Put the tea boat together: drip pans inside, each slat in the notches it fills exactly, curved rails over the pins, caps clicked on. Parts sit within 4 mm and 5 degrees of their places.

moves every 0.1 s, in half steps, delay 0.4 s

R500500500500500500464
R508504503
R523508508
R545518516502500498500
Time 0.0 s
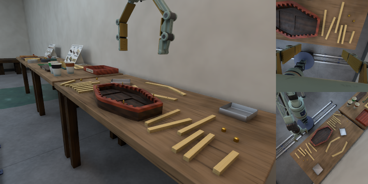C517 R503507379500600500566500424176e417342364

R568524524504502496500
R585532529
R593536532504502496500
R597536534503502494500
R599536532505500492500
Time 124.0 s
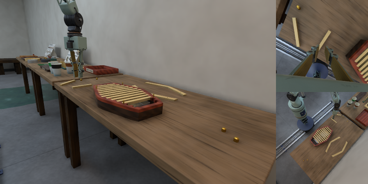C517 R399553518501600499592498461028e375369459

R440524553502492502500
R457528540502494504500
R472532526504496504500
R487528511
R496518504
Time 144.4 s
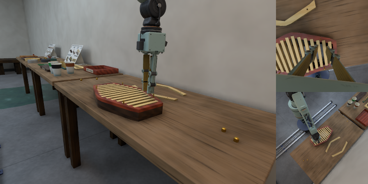C517 R515548432500600499533499406040e445374399

R513504587504540498500
R511506585502538498500
R513512587502538498500
R513518585504540498500
R513524583504540498500
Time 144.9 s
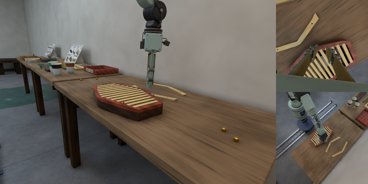C517 R519548455499600499495499400040e445381412

R512536575504534498500
R509548563504528498500
R507552542504518498500
R504548522504510498500
R500534506
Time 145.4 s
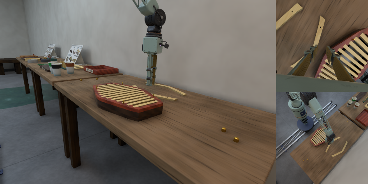C517 R522552479499600499459499409040e446393426

R500520500
R500510498
hold
hold
hold
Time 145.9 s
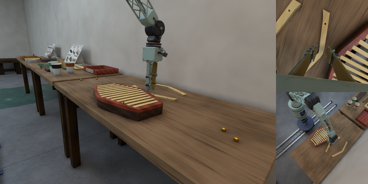C517 R523564487500600499448499415040e449405433

R500510500
R500520500
R500528500
R500526500
R500520500
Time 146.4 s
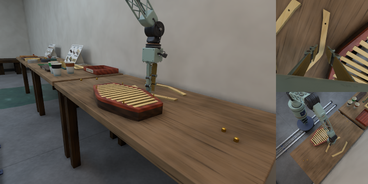C517 R523565486500600500448500415040e449405433

R500512500
R500504500
hold
R500502500500500500460
hold
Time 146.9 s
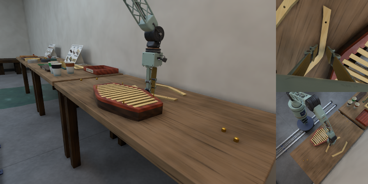C517 R523571486500600500448500415040e451409434

hold
hold
R500500500
hold
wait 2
R500486500
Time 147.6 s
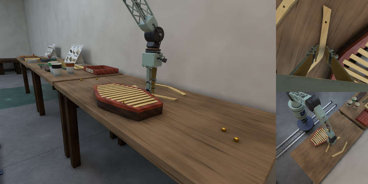C517 R523571486500600500448500415027e451409434

R498468498
R489440489
R480422480
R463420461
R447434446498502502500
R434452433
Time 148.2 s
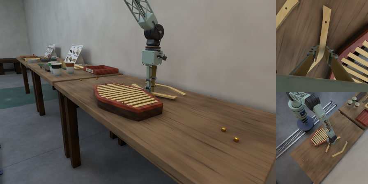C517 R523567486500600500448500415026e450407433

R428462428496502504500
R425478424496504504500
R423486424
R423494422497502506500
R423496422497502506500
